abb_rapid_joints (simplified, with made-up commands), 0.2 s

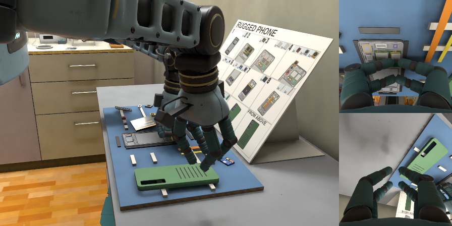R joints 114 73 -123 118 -91 67 103, 448 -291 115, 17 10 -98, -50 87 0, 12, tips 18 -14 131, 19 14 131, -19 14 131, -19 -14 131. L joints 71 8 -88 74 -101 87 -23, 447 -22 16, -14 0 -99, 1 -100 0, 6, tips 19 12 109, 19 -10 109, -19 -6 108, -19 7 108. Torso joints 758. Base. Camera 264 -749 384, 23 90 -36, 97 -24 2
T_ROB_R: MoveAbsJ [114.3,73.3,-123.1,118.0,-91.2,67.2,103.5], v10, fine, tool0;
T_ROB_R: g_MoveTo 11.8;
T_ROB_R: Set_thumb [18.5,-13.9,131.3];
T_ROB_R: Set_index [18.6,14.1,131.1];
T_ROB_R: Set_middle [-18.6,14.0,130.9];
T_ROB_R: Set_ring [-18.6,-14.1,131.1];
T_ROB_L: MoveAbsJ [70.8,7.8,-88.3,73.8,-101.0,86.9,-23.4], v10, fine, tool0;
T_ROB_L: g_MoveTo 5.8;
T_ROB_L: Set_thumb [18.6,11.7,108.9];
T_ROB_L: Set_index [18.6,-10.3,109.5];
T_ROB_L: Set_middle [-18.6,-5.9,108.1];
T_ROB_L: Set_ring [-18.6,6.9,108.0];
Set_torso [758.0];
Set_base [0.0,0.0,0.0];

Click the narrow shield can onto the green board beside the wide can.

T_ROB_R: MoveAbsJ [114.3,73.3,-123.1,117.9,-91.2,67.2,103.4], v10, fine, tool0;
T_ROB_R: g_MoveTo 11.5;
T_ROB_R: Set_thumb [18.4,-13.2,131.7];
T_ROB_R: Set_index [18.6,13.4,131.0];
T_ROB_R: Set_middle [-18.6,13.9,131.0];
T_ROB_R: Set_ring [-18.6,-14.0,131.2];
T_ROB_L: MoveAbsJ [70.4,7.5,-88.6,73.2,-101.3,86.4,-23.6], v20, fine, tool0;
T_ROB_L: g_MoveTo 0.0;
T_ROB_L: Set_thumb [18.6,8.9,107.1];
T_ROB_L: Set_index [18.6,-5.2,106.3];
T_ROB_L: Set_middle [-18.6,-4.1,106.6];
T_ROB_L: Set_ring [-18.6,4.8,106.8];
Set_base [-0.1,0.1,0.0];
